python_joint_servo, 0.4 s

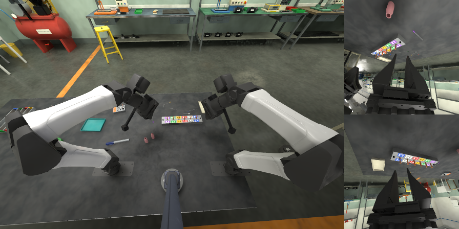R joints 21 -24 120 55 83 -12, 284 -200 144, 40 29 -87, -58 81 0, 26. L joints 37 -16 116 50 86 -10, 286 125 147, 37 -36 -85, 74 67 3, 26. Head 0 52. Camera -85 0 638, 62 0 -79, 0 -100 0
right.servo_j([0.372, -0.412, 2.099, 0.951, 1.444, -0.217])
right.gripper.move(0.026)
left.servo_j([0.646, -0.286, 2.016, 0.870, 1.502, -0.177])
left.gripper.move(0.026)
head.move(-0.001, 0.908)

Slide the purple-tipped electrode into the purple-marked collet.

right.servo_j([0.388, -0.435, 2.111, 0.937, 1.443, -0.272])
left.servo_j([0.630, -0.233, 1.973, 0.883, 1.510, -0.129])
head.move(-0.001, 0.906)
